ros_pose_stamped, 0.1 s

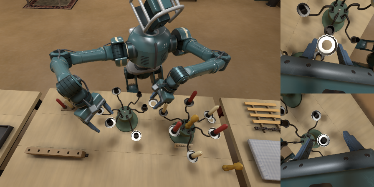R 485 -356 313, 30 31 -90, 72 -70 0, 85. L 426 -99 259, -2 -43 -90, -100 5 0, 54. Base. Camera 734 -268 846, -54 16 -83, 27 96 1
right_pose: {position: {x: 0.4848, y: -0.3562, z: 0.3132}, orientation: {x: -0.899, y: -0.380, z: -0.201, w: 0.086}}
right_gripper: {position: 0.0850}
left_pose: {position: {x: 0.4259, y: -0.0992, z: 0.2585}, orientation: {x: 0.671, y: -0.708, z: 0.152, w: 0.159}}
left_gripper: {position: 0.0543}
base: {forward: 0.0000, left: 0.0000, turn_left: 0.000}

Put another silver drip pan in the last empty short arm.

right_pose: {position: {x: 0.4850, y: -0.3561, z: 0.3130}, orientation: {x: -0.899, y: -0.380, z: -0.201, w: 0.086}}
left_pose: {position: {x: 0.4233, y: -0.1255, z: 0.2580}, orientation: {x: 0.671, y: -0.708, z: 0.152, w: 0.159}}
left_gripper: {position: 0.0484}
base: {forward: 0.0000, left: -0.0001, turn_left: 0.000}
